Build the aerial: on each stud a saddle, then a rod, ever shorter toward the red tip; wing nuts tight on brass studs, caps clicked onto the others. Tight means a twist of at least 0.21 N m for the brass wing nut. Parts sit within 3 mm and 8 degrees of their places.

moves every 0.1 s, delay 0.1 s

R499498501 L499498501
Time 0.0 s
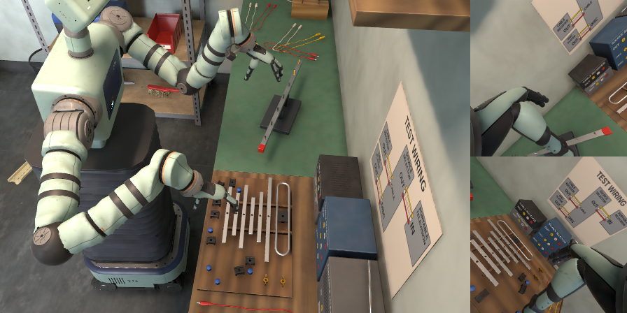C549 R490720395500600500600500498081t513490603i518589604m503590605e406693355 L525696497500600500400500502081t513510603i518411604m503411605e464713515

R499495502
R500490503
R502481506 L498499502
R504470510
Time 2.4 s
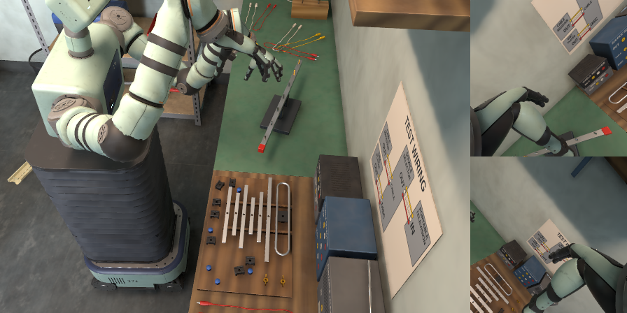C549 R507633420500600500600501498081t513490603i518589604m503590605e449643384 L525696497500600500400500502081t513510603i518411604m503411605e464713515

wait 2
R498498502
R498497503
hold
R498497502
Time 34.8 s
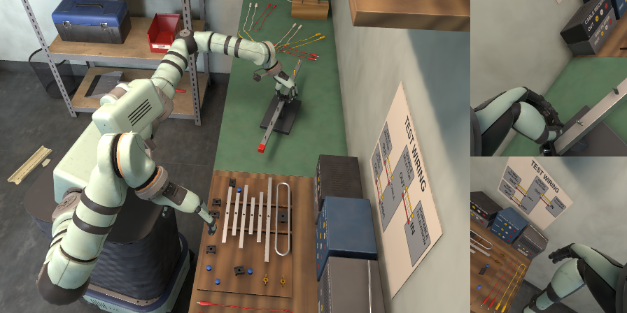C549 R480674356500600500595500469081t513490603i518589604m503590605e421684330 L551754542501600499405501531023t513479604i518445605m503443605e458712571

L510499549
L509500544501502500500
L508503537501502500500
L506504526501501499500
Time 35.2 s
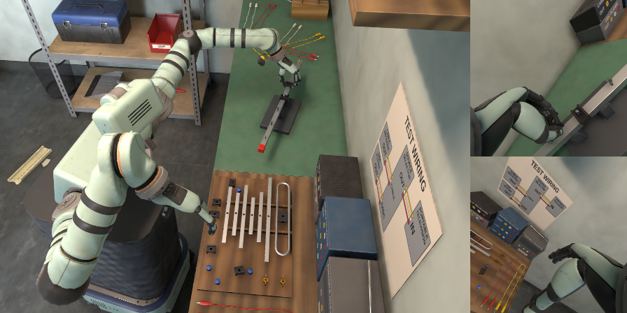C549 R480674356500600500595500469081t513490603i518589604m503590605e421684330 L556754563501600498406502535023t513479604i518445605m503443605e462711570

L503504515
L500501506
hold
hold
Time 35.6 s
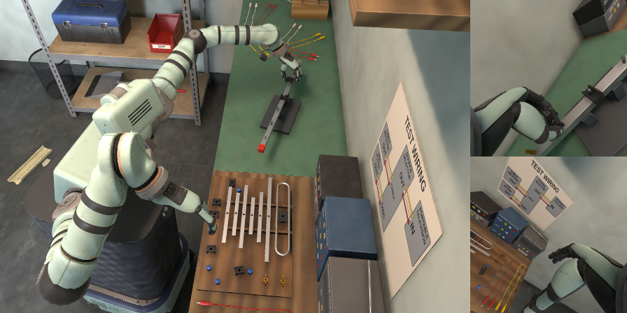C549 R480674356500600500595500469081t513490603i518589604m503590605e421684330 L559757572502600499407502536023t513479604i518445605m503443605e465709568

hold
hold
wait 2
L498498497
hold
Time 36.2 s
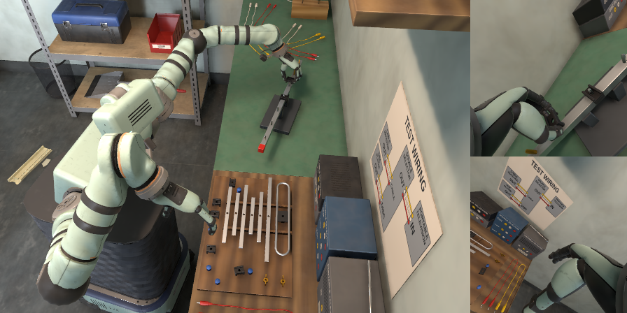C549 R480674356500600500595500469081t513490603i518589604m503590605e421684330 L559757572502600499407502536023t513479604i518445605m503443605e465709568

hold
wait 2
L498499499
L498500499500499501500
L499500499501498501500
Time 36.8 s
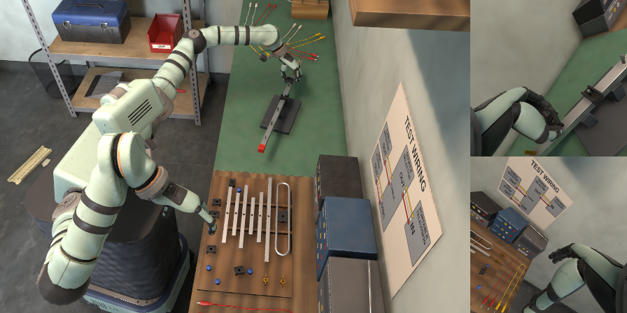C549 R480674356500600500595500469081t513490603i518589604m503590605e421684330 L558757571502600499407502536023t513479604i518445605m503443605e465709568

L499500499
L498501499
L498502499
L498502499
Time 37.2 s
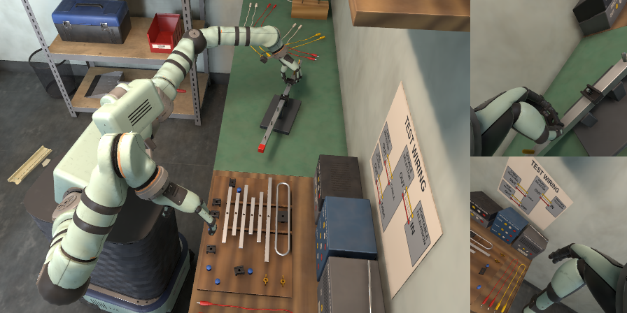C549 R480674356500600500595500469081t513490603i518589604m503590605e421684330 L559758571501600500406501534023t513479604i518445605m503443605e465709568

L498502499
L499502499m501507497
L499502499
L498502499
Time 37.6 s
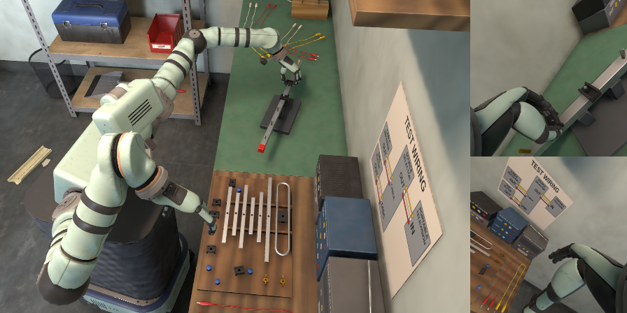C549 R480674356500600500595500469081t513490603i518589604m503590605e421684330 L559760571501600500406501534023t513479604i518445605m504443605e465709568

L498503500
L498503500
L498502499
L499501499
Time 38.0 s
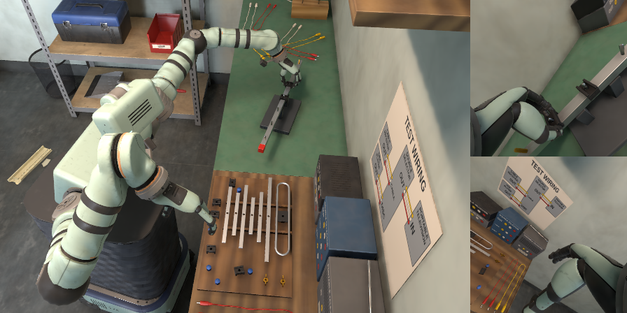C549 R480674356500600500595500469081t513490603i518589604m503590605e421684330 L558762571501600500406501534023t513479604i518445605m504444605e465709568

L499500499
L498499499
hold
hold
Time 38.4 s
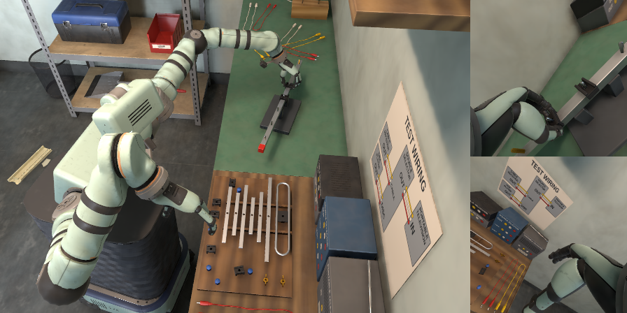C549 R480674356500600500595500469081t513490603i518589604m503590605e421684330 L558763571501600500406501534023t513479604i518445605m504444605e465709568

Lt502482495i499512496m500505498
Lt501493499i500505499m500502500
Lt500501500i500499500m500499500
Lt500501500i500499500m500499500
Lt500501500i500498500m500498500
Lt500502500i500498500m500498500
L499497499t500505500i500494500m500495500
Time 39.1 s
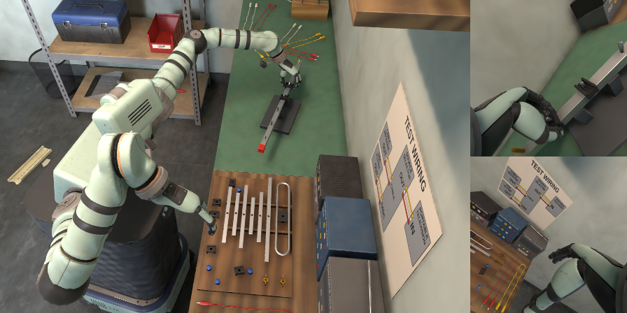C549 R480674356500600500595500469081t513490603i518589604m503590605e421684330 L558764571501600500406501534028t513482605i518442606m504441605e465709568

hold
Lt500502500m499497500
hold
hold
hold
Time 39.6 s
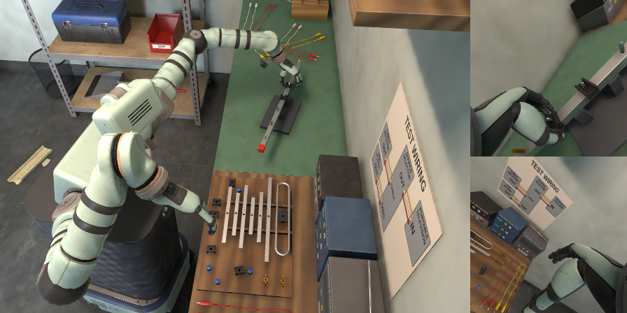C549 R480674356500600500595500469081t513490603i518589604m503590605e421684330 L559763571501600500406501534036t513485605i518436606m503437605e466709568

L498497499
L497493496
L495488491m500499500
L491485481500499500500
L487484471
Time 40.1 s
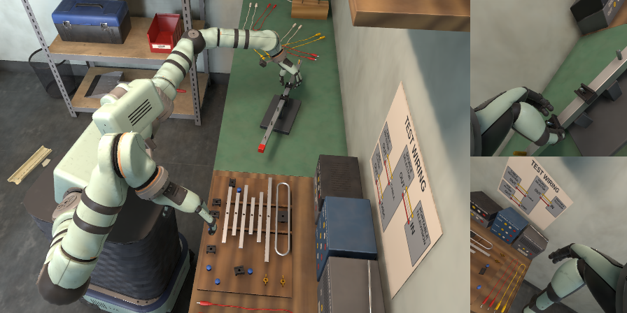C549 R480674356500600500595500469081t513490603i518589604m503590605e421684330 L557760568501600500406501534037t513485605i518436606m503436605e464710569

L483487461500499500500
L481493453499498500500
L480497450
L480498449499499501500
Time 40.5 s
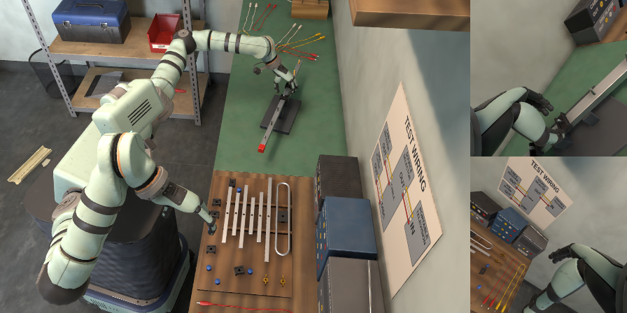C549 R480674356500600500595500469081t513490603i518589604m503590605e421684330 L549757548502600500405502531037t513485605i518436606m503436605e455713572

L480498449500498501500
L480499448
L481499449499499500500
L481498449499498501500
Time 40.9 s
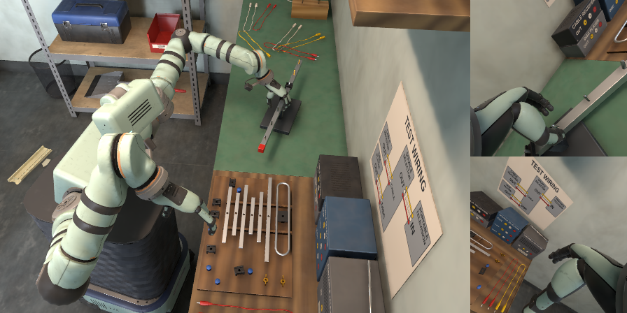C549 R480674356500600500595500469081t513490603i518589604m503590605e421684330 L542757528501600501404501529037t513485605i518436606m503436605e454711572

L481498449499498501500
L481499449
L481499449499498500500
L481499450
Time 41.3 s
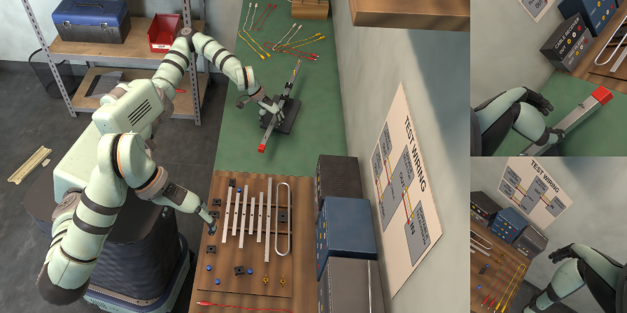C549 R480674356500600500595500469081t513490603i518589604m503590605e421684330 L534757506501600501403501526037t513485605i518436606m503436605e461708569

L481498450499498501500
L481498450499498501500e537485473
L480498449e537481469
L480498450500498500500e538480462
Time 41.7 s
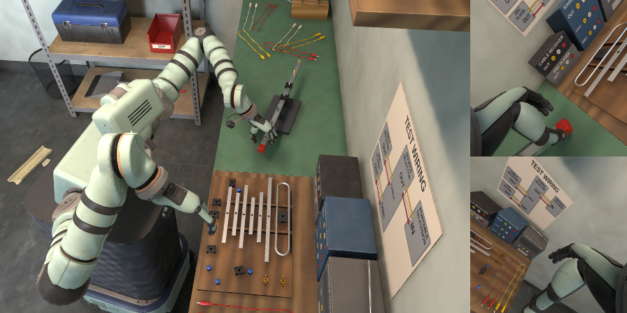C549 R480674356500600500595500469081t513490603i518589604m503590605e421684330 L526757484501600500403501523037t513485605i518436606m503436605e475703561

L480502451e537480456
L479505451499498500500e535483450
L479506451499498500500
L479507451499498501500
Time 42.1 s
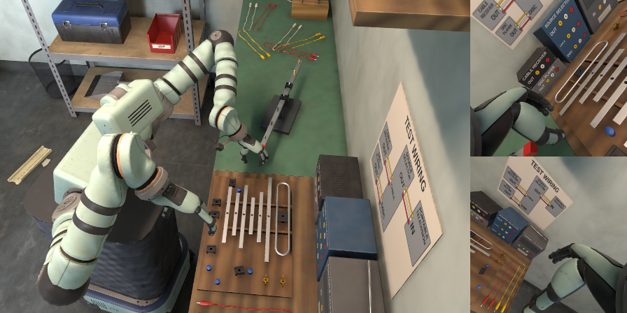C549 R480674356500600500595500469081t513490603i518589604m503590605e421684330 L517759462501600501402501520037t513485605i518436606m503436605e490694542

L478507451
L477507452499499500500
L477508453499498500500
L476508453499498500500
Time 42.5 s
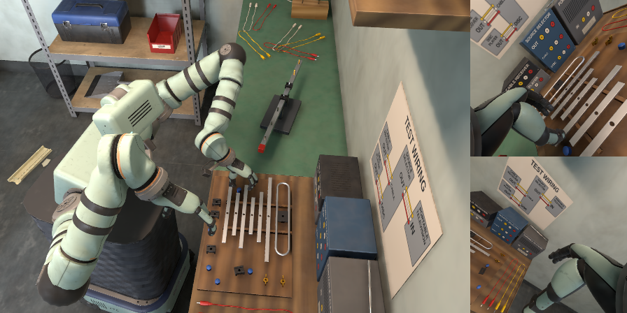C549 R480674356500600500595500469081t513490603i518589604m503590605e421684331 L507762440500600500401500517037t513485605i518436606m503436605e500688514

L475507454500498500500
L474507454
L474507455499499500500
L474508456499498500500
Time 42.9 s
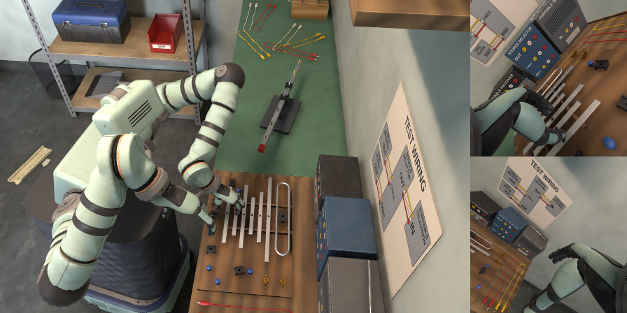C549 R480674356500600500595500469081t513490603i518589604m503590605e421684330 L496767419500600501401500514037t513485605i518436606m503436605e498686486

L475508460
L477507466499499500500
L483506476
L490505486
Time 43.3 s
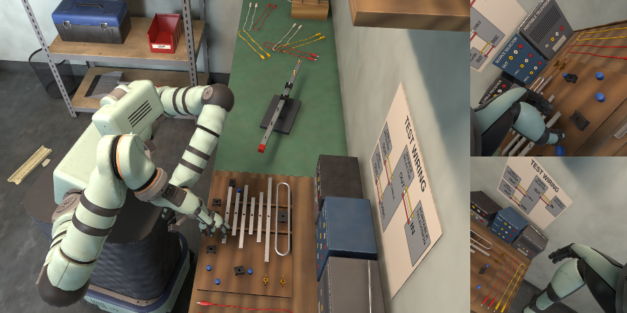C549 R480674355500600500595500469081t513490603i518589604m503590605e421684331 L486771402500600501401500512037t513485605i518436606m503436605e490688464

L495503495
L499500500499500500500
hold
hold
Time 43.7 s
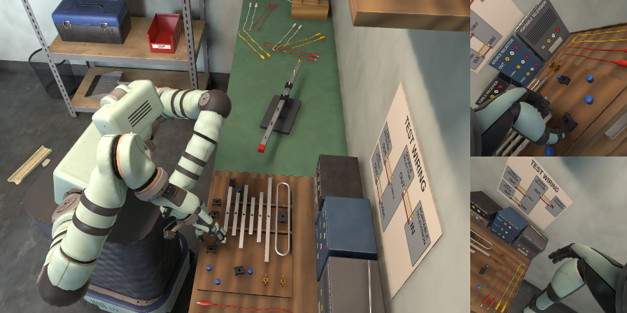C549 R480674356500600500595500469081t513490603i518589604m503590605e421684331 L484772400500600501401500511037t513485605i518436606m503436605e488690460

hold
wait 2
L500499503
hold
hold
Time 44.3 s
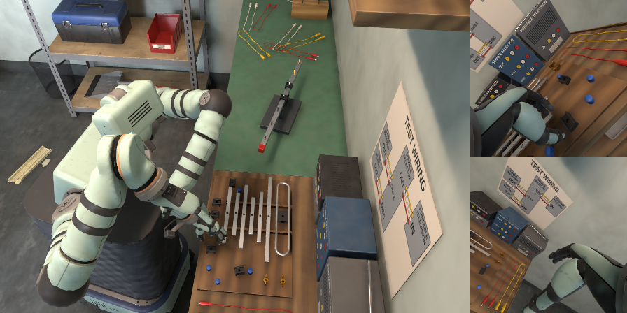C549 R480674356500600500595500469081t513490603i518589604m503590605e421684331 L484772400500600500401500512037t513485605i518436606m503436605e489690460

hold
L500501498500498500500
L499504495500496500500
L499508494500496501500
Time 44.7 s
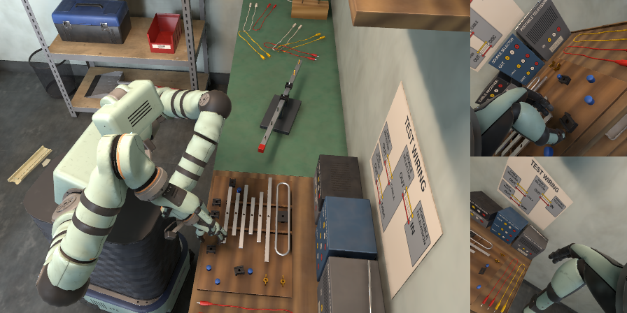C549 R480674356500600500595500469081t513490603i518589604m503590605e421684331 L484773399500600500400500509037t513485605i518436606m503436605e488690460

L499512495500497501500
L499514498499498500500
L500513500
L499509501
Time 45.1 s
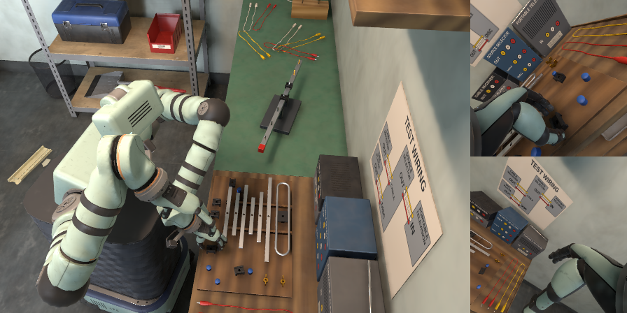C549 R480674356500600500595500469081t513490603i518589604m503590605e421684331 L484779397499600500400499505037t513485605i518436606m503436605e487694455

L499505501
hold
hold
L499499501t500497500i500504500m500503500
Lt500494500i500506500m500505500
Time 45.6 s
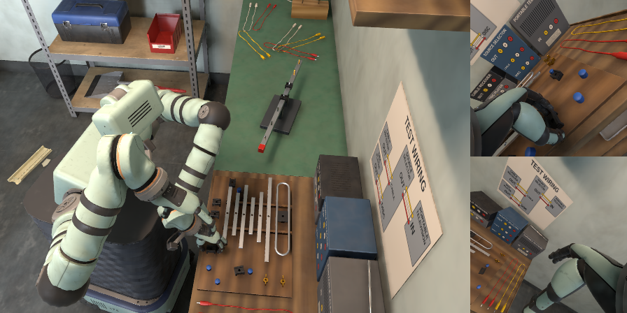C549 R480674356500600500595500469081t513490603i518589604m503590605e421684331 L484781397499600500400499505037t513485605i518436606m503436605e488696454

L500499501i500506500m500505500
Lt499495500i500506500m500505500
Lt499498500i500506500m500505500
Lt500501500i500501500m500505500
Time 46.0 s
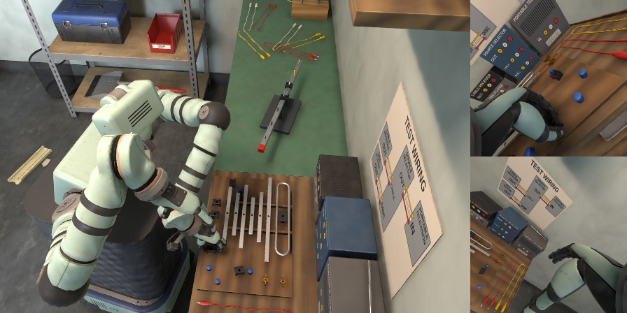C549 R480674356500600500595500469081t513490603i518589604m503590605e421684331 L484782397499600500400499505026t513480605i518442606m503441605e488696454

Lt501493498i500505498m500501499
Lt502484496i499509497m500502499
Lt502476493i499514496m500504498
Lt502477493i499515496m500506498
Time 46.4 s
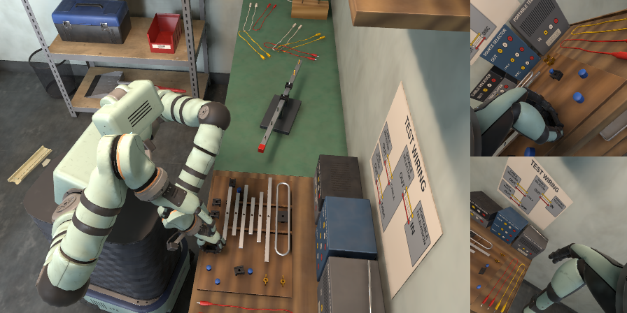C549 R480674356500600500595500469081t513490603i518589604m503590605e421684331 L484782397499600500400499505024t513480604i518444605m503443605e488696454

Li500516495m500507498
hold
hold
hold
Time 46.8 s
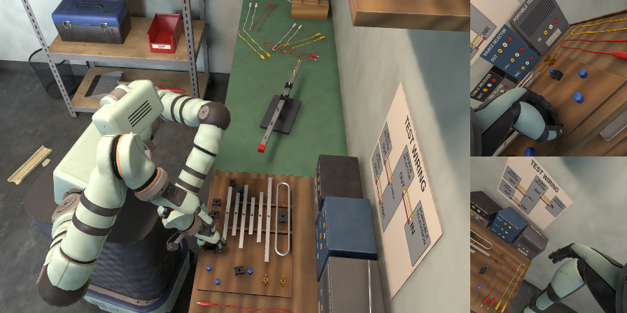C549 R480674356500600500595500469081t513490603i518589604m503590605e421684331 L484782397499600500400499505023t513479604i518444606m503443605e488696454

L500495502
L501491504
L505485510
L510479517500501500500
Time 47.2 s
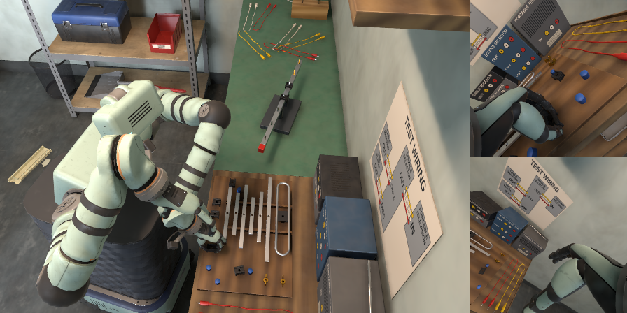C549 R480674356500600500595500469081t513490603i518589604m503590605e421684331 L485780398499600500400499505023t513479604i519444606m503443605e488695455

L517477526500502500500e515488532
L521477535501503500500e519489542
L523477540501503500500e517490547
L523478542500502500500e514491551
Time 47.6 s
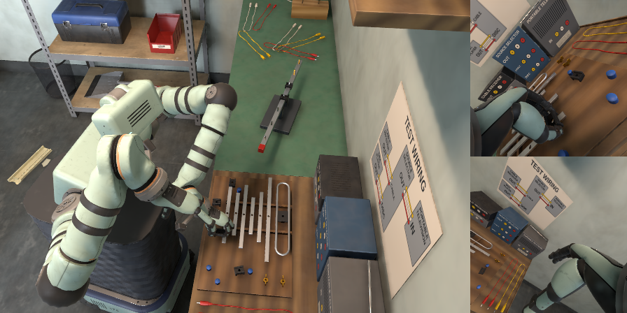C549 R480674356500600500595500469081t513490603i518589604m503590605e421684330 L492771408499600500400500508023t513479604i519444606m503443605e494688469

L523478543500502499500e512494555
L522477543501503499500
L521478544501503500500
L520479545501502500500
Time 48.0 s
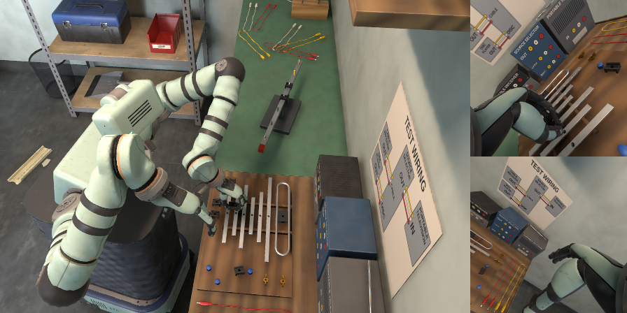C549 R480674356500600500595500469081t513490603i518589604m503590605e420684330 L502762426500600499401500513023t513479604i519444606m503443605e499685494

L519482546501502500500
L519486547501503499500
L519491549501503499500
L519496550501503500500
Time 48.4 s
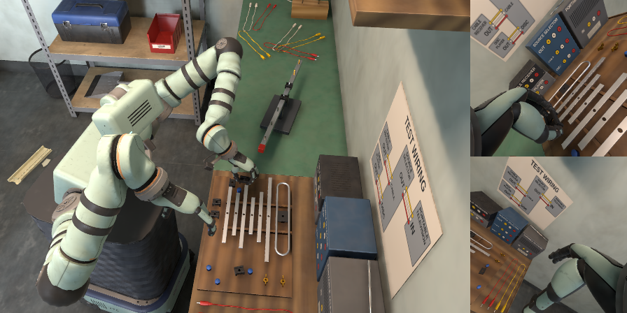C549 R480674356500600500595500469081t513490603i518589604m503590605e420684330 L512754449501600500402501518023t513479604i519444606m503443605e495688528

L518498549501503500500
L517499549500503500500
L516499549500503500500
L516498550501503499500
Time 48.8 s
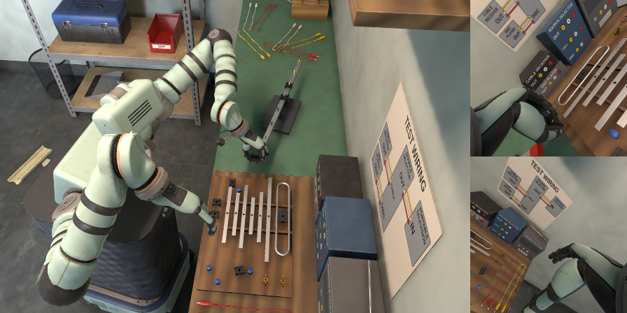C549 R480674356500600500595500469081t513490603i518589604m503590605e420684330 L520754468500600499402501522023t513479604i519444606m503443605e487696547

L516498549501502499500
L516499549501502500500
L516499549501503500500
L516498549500503499500
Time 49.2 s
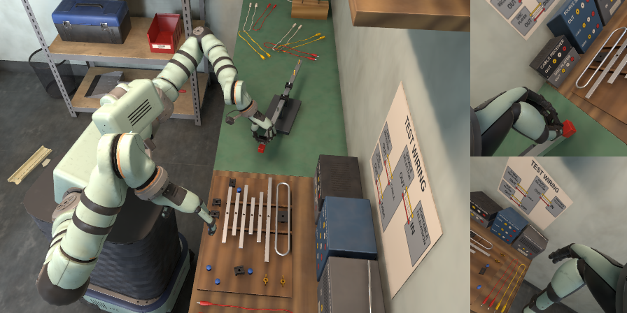C549 R480674356500600500595500469081t513490603i518589604m503590605e421684330 L527754489501600500403501526023t513479604i519444606m503443605e471704563

L516498549500503499500
L516498549501503499500
L517498549501503500500e484510508
L517499547501503500500
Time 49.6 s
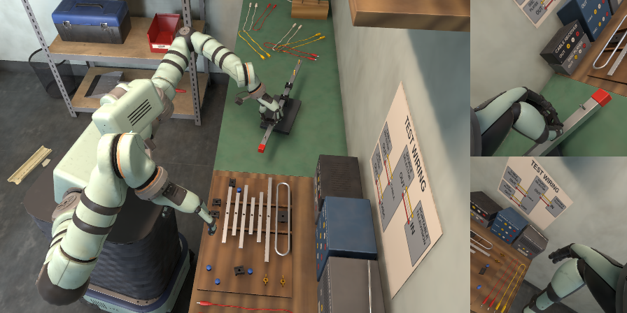C549 R480674356500600500595500469081t513490603i518589604m503590605e421684330 L535754511501600499405502531023t513479604i519444606m503443605e458709570

L515501542501503499500
L513502536501502499500
L509503525
L505504514500501500500
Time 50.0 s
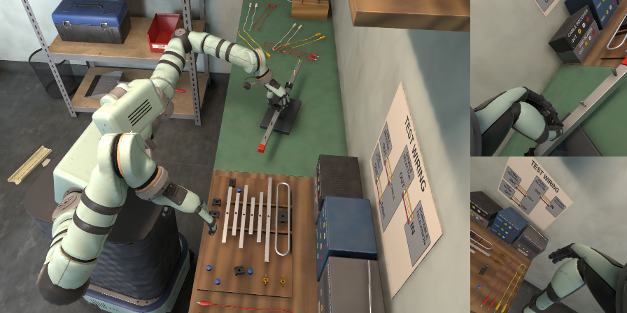C549 R480674356500600500595500469081t513490603i518589604m503590605e421684330 L543755530501600499406502535023t513479604i519444606m503443605e454711572

L501502506
hold
L499498499501500499500
hold
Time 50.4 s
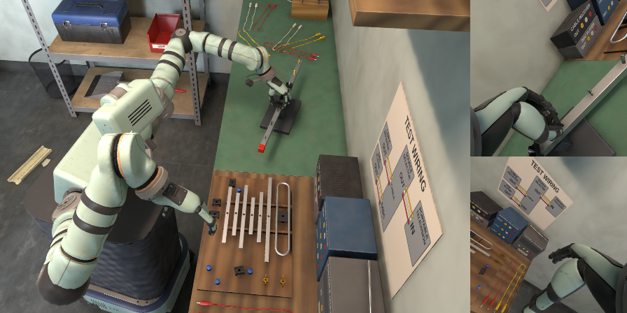C549 R480674356500600500595500469081t513490603i518589604m503590605e421684330 L544756534501600499407502535023t513479604i519444606m503443605e454711572

Lt503478493i498516494m501507497
hold
hold
hold
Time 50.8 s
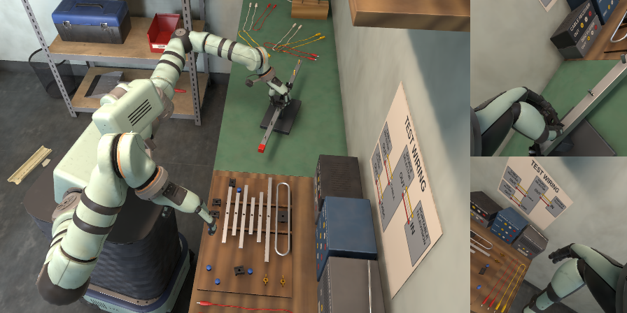C549 R480674356500600500595500469081t513490603i518589604m503590605e421684330 L544756534502600500407502535023t513479605i517445606m504444605e454711572

L498498498
hold
hold
hold
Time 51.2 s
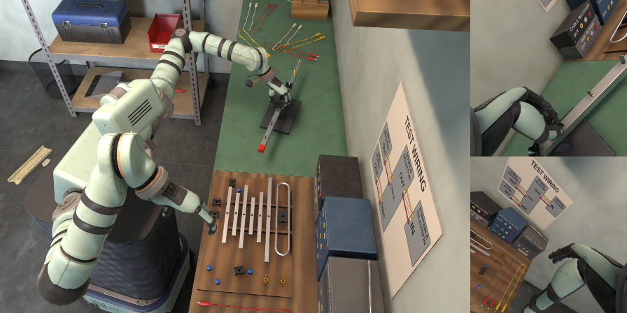C549 R480674356500600500595500469081t513490603i518589604m503590605e421684330 L544756533502600500407502536023t514479605i517445605m504444605e454711572

L499500500499500501500
L499502500
L500503499499501501500
L499502499499501501500
